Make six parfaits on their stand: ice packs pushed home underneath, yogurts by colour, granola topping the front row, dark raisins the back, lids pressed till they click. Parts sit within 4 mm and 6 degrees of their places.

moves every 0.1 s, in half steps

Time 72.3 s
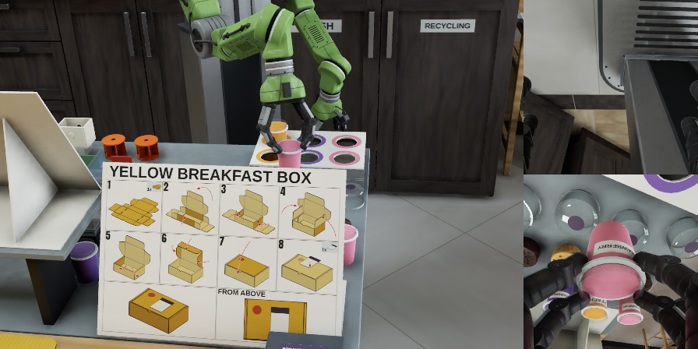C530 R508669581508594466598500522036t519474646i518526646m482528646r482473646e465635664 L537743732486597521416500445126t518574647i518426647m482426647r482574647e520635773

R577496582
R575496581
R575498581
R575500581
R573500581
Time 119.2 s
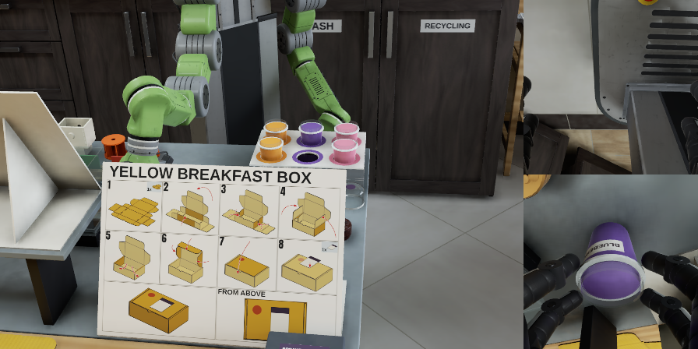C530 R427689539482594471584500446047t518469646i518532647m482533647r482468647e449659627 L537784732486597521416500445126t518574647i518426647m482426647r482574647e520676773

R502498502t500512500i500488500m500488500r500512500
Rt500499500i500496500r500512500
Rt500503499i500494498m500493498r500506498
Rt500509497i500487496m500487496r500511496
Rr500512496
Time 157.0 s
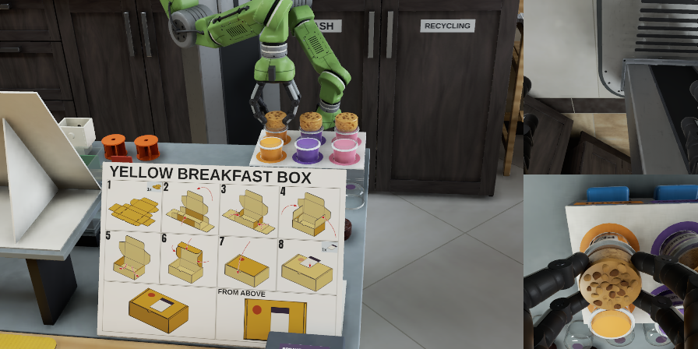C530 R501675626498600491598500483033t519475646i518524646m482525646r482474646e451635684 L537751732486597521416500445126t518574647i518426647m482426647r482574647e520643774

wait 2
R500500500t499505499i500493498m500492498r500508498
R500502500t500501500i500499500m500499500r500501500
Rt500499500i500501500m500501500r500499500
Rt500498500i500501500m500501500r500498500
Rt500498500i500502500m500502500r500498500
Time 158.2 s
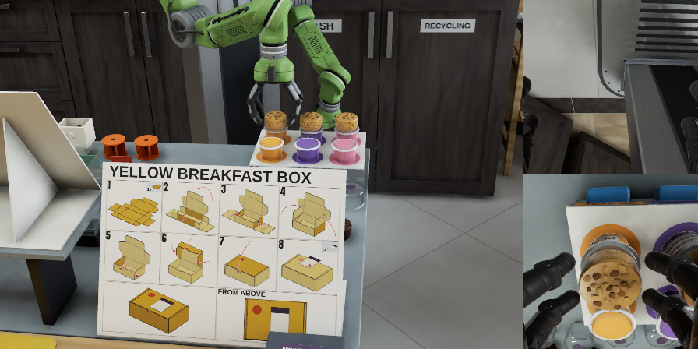C530 R501675626498600491598500483060t519462646i518538647m482537647r482462647e451635685 L537751732486597521416500445126t518574647i518426647m482426647r482574647e520643774

hold
R500492500t500499500
R500470500
R503458494
R508464481500496500500
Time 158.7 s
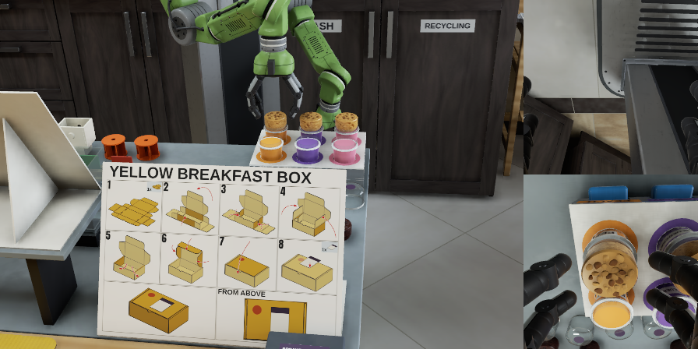C530 R501670626498600491598500483063t518460646i518539646m482540647r482460647e451632684 L537751732486597521416500445126t518574647i518426647m482426647r482574647e520643774

R514478459500488500500
R521488428500480500500
R523496402500476500500
R518502391500474500500
R509506388498472500500
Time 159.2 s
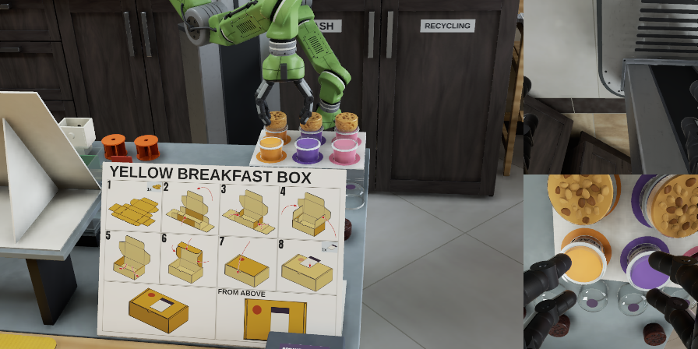C530 R506667606499600492600501501063t518460646i518539646m482540647r482460647e463629669 L537751732486597521416500445126t518574647i518426647m482426647r482574647e520643774

R496512391498472500500
R482516394498472498500e521492430
R466520398498472498500e510490437
R453524405496472500500
R440530412496472500500
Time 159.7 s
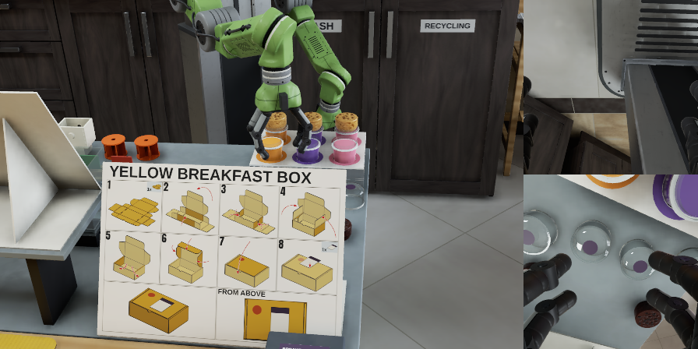C530 R501672577502600493596500527063t518460646i518539646m482540647r482460647e469627650 L537751732486597521416500445126t518574647i518426647m482426647r482574647e520643774

R429534421496474500500
R422540432498474500500
R419546442498474498500
R416554452496476500500
R421554462496478500500
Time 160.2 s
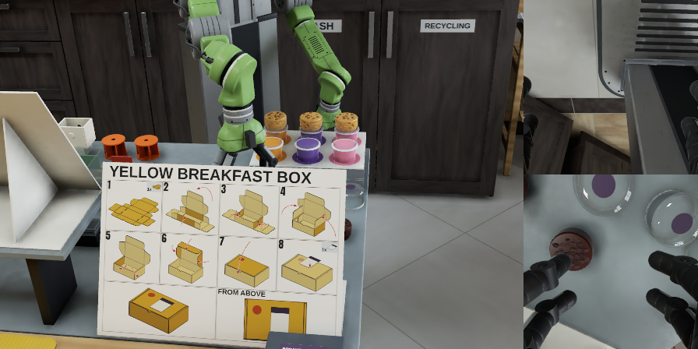C530 R481684559504600493587500549063t518460646i518539646m482540647r482460647e464628638 L537751732486597521417500445126t518574647i518426647m482426647r482574647e520643774

R438546474498482500500
R459534484498488500500
R482518494
hold
R500498502
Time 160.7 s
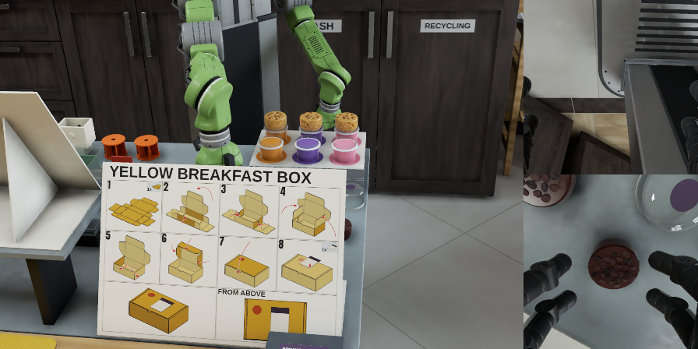C530 R472692554505600493582499557063t518460646i518539646m482540647r482460647e461629635 L537751732486597521417500445126t518574647i518426647m482426647r482574647e520643774

hold
hold
R504514502t500502500i500498500m500498500r500502500
R506530501t500507500i500493500m500493500r500507500
R504536500t500512500i500488500m500488500r500512500
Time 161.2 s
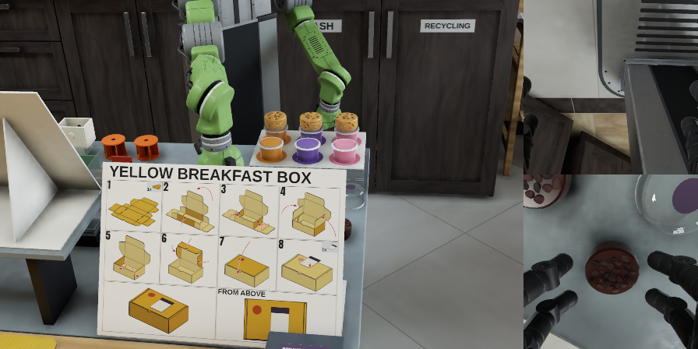C530 R472695554505600493582500557059t518463646i518537647m482538647r482462647e461630635 L537751732486597521416500445126t518574647i518426647m482426647r482574647e520643774

R502530502t500512500i500488500m500488500r500512500
R502518504t500512500i500488500m500488500r500512500
Rt500511500i500489500m500488500r500512500
Rt500502499i500496499m500495499r500505499
Rt500506497i500489496m500489496r500510496
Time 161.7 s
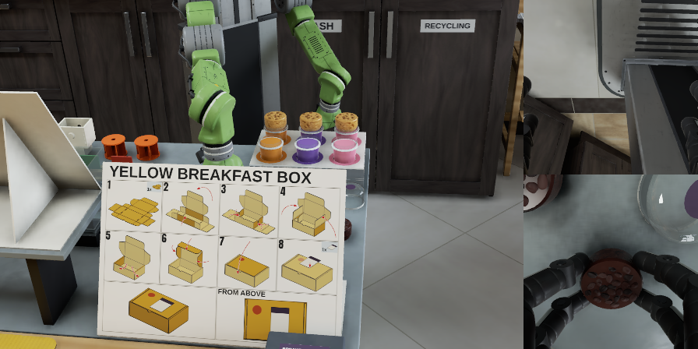C530 R472699554505600493582500557036t518475647i518526648m482527648r482474648e461632635 L537751732486597521416500445126t518574647i518426647m482426647r482574647e520643774

Rt500510496i500483494m500483494r500516494
Ri500485495
Rm500485495
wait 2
Rt500508498i500488497m500489497r500513496
Rt500506498i500491497m500491497r500510497
R500496502
hold
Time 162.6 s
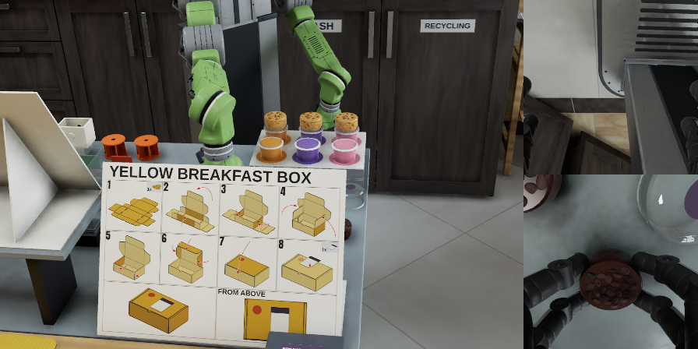C530 R472699554505600493582500557035t519475646i518525646m482526646r482474646e461632635 L537751732486597521416500445126t518574647i518426647m482426647r482574647e520643774

hold
hold
R519478514500506500500
R538456526500512500500
R555438537500518500500
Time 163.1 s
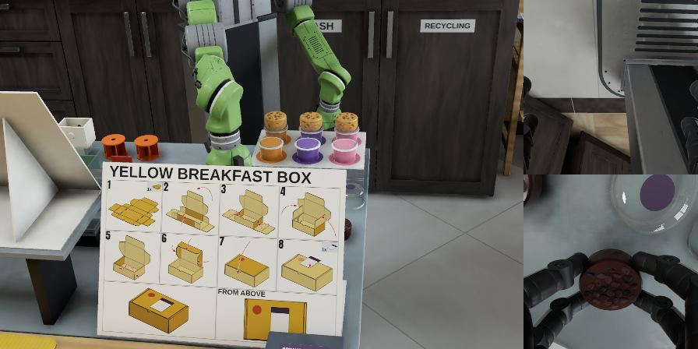C530 R478693558505600492585500552035t519475646i518525646m482526646r482474646e463632638 L537751732486597521416500445126t518574647i518426647m482426647r482574647e520643774

R568428545500524500500t500508498i500488497m500488497r500513496
R578430550500526500500t500510497i500486496m500486496r500515495e523482532 Le500502500
R581436552502526500500r500516495
R583442556502528500500i500485496
R585448556502530500500m500485496
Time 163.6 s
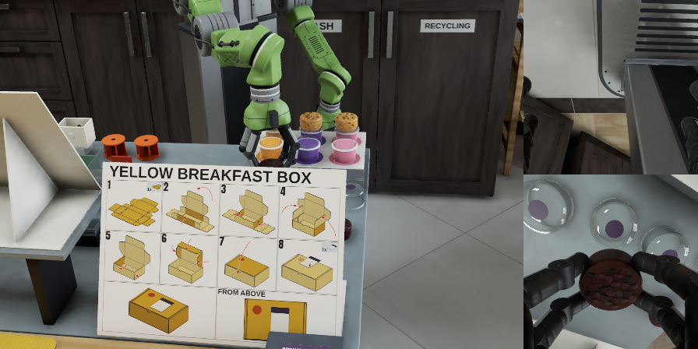C530 R499676572502600491596501529034t519475646i518525646m482526646r482475646e468628647 L537751732486597521416500445126t518574647i518426647m482426647r482574647e520643774

R589458557502530500500
R593464559502530498500
R595474561502532498500
R595482561502532500500
R595492561500532500500
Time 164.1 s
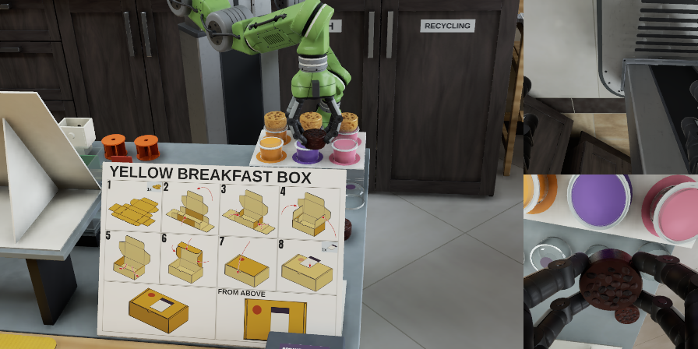C530 R523668589499600491600501500034t519475646i518525646m482525646r482475646e477627652 L537751732486597521416500445126t518574647i518426647m482426647r482574647e520643774

R591500561500530498500
R576504549500524498500
R555506535500518498500
R528504521500510498500
Rt499508498i501488497m501488497r501512497
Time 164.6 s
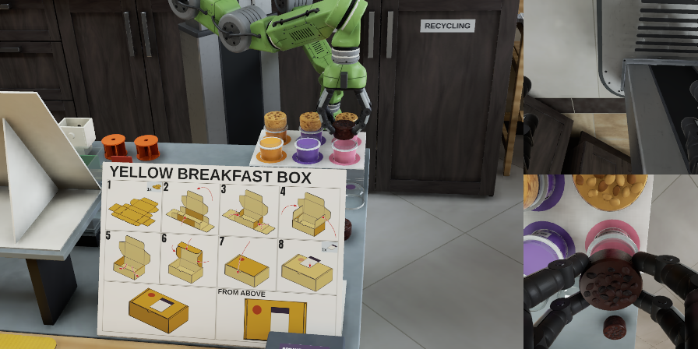C530 R539670599498600491598500482034t519475646i518525646m482525646r482475646e484628654 L537751732486597521416500445126t518574647i518426647m482426647r482574647e520643774

Rt499506499i501491498m501491498r501510498
Ri501490498m501491498r501510498
R498500500t500506498i501490497m501491497r501510497
Ri501490497m501491498r501510497
R500502500502500500500
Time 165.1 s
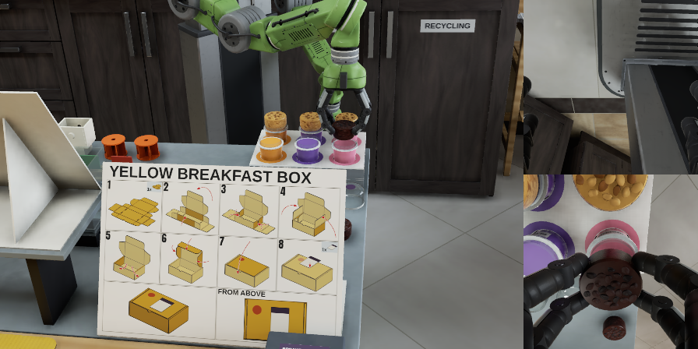C530 R538670599498600491598500483035t519475646i518525646m482526646r482474646e484629654 L537751732486597521416500445126t518574647i518426647m482426647r482574647e520643774

R500508498
R500514498502500500500
R500518500
R500518500
R500512500
